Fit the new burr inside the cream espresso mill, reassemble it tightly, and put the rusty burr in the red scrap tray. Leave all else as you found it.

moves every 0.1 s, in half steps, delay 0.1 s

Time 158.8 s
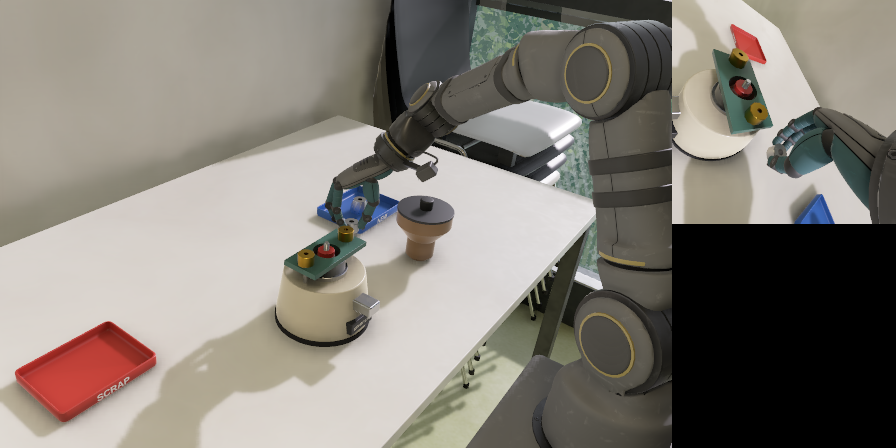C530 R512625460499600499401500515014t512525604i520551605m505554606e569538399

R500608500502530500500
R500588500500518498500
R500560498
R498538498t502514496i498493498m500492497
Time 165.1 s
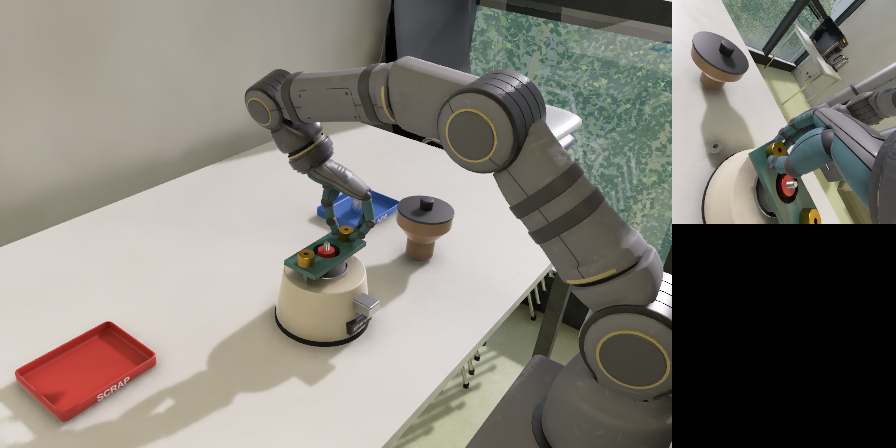C530 R509615445500600500598500478015t513526604i520553605m505553605e542554400

R502498502500382500500
R502498504500372500500
R502498504500370500500
R502498504500370500500
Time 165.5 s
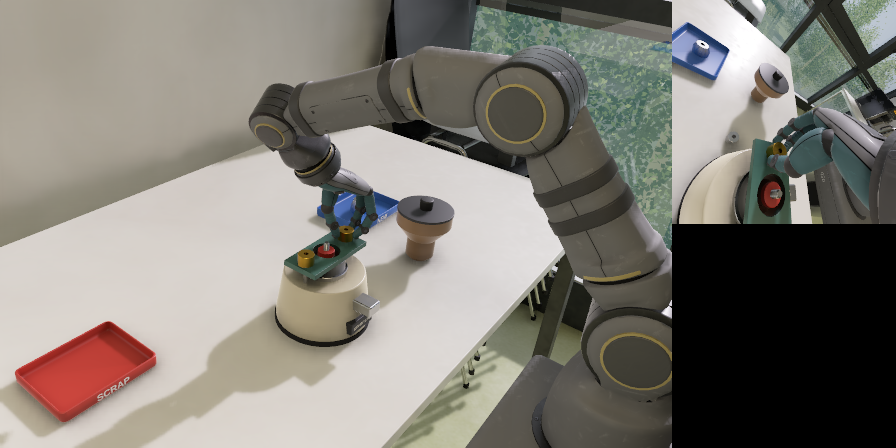C530 R509615446500600500584500555013t513525604i521551605m504552605e551542390

R500498504500370500500
R500498504500370500500
R500498504500370500500
R500498504500372502500
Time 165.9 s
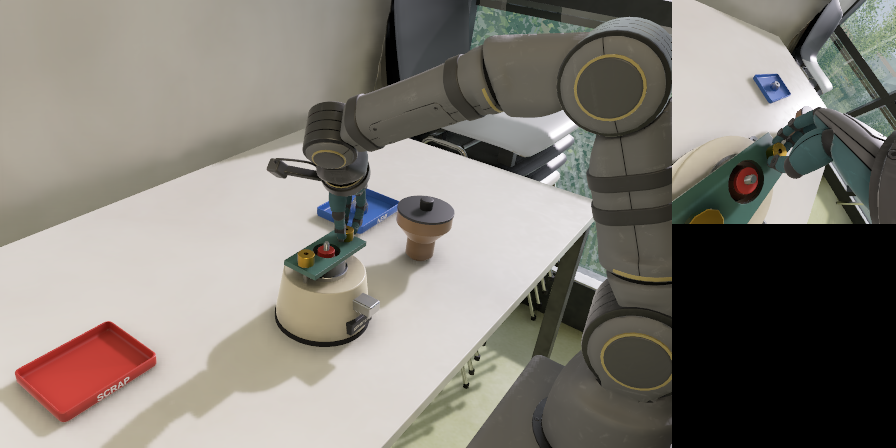C530 R509615446500600500519500598013t512525604i521551605m503552605e567534382

R500498504500386502500
R500500504498402502500
R500500504498414500500
R498500504500424500500
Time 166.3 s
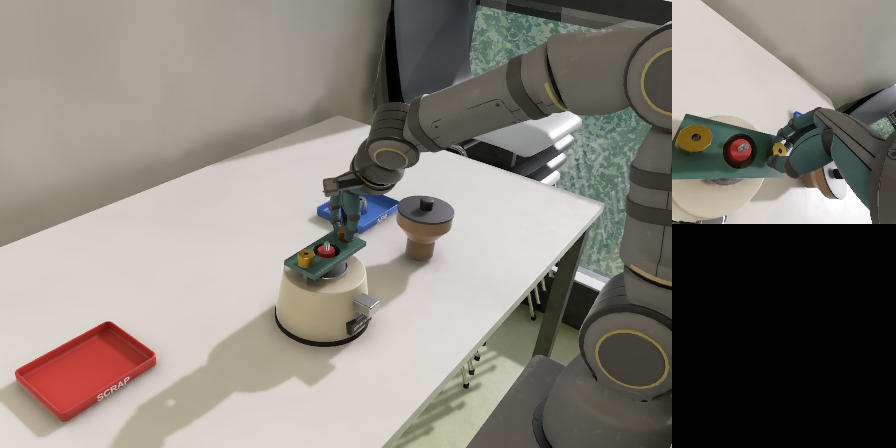C530 R509615445500600500461501592013t513525604i521551605m503552605e575532379

R498500506500430500500
R500500506500434500500
R498500506500434500500
R498500504500424500500
